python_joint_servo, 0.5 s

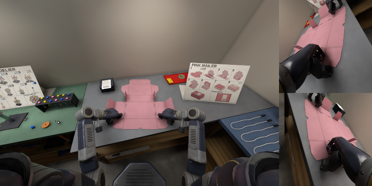R joints 43 6 -29 103 41 -90 -62, 419 -179 799, 5 6 -100, 58 81 8, 24, tips 15 20 107, 17 73 108, 6 44 74, -10 40 66, -21 39 60. L joints -12 7 29 103 36 -93 -66, 421 170 798, 4 -6 -100, -57 82 -8, 23, tips 16 -20 107, 17 -73 108, 6 -44 74, -10 -40 66, -21 -39 59. Torso joints 563. Base. Head 0 47. Camera 112 0 1424, 68 0 -73, 0 -100 0
right.servo_j([0.755, 0.106, -0.497, 1.798, 0.715, -1.570, -1.084])
right.gripper.move(0.024)
right.move_thumb(0.015, 0.020, 0.107)
right.move_index(0.017, 0.073, 0.108)
right.move_middle(0.006, 0.044, 0.074)
right.move_ring(-0.010, 0.040, 0.066)
right.move_little(-0.021, 0.039, 0.060)
left.servo_j([-0.204, 0.114, 0.502, 1.790, 0.629, -1.625, -1.148])
left.gripper.move(0.023)
left.move_thumb(0.016, -0.020, 0.107)
left.move_index(0.017, -0.073, 0.108)
left.move_middle(0.006, -0.044, 0.074)
left.move_ring(-0.010, -0.040, 0.066)
left.move_little(-0.021, -0.039, 0.059)
torso.move(0.563)
base.move(0.000, 0.000, 0.000)
head.move(0.000, 0.820)

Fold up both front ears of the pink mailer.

right.servo_j([0.733, 0.134, -0.504, 1.845, 0.723, -1.606, -1.013])
right.gripper.move(0.020)
right.move_thumb(0.018, 0.023, 0.105)
right.move_little(-0.021, 0.039, 0.059)
left.servo_j([-0.210, 0.135, 0.490, 1.838, 0.621, -1.669, -1.098])
left.gripper.move(0.021)
left.move_thumb(0.017, -0.022, 0.106)
left.move_index(0.016, -0.073, 0.108)
left.move_middle(0.006, -0.044, 0.075)
left.move_little(-0.021, -0.039, 0.060)
head.move(-0.002, 0.820)
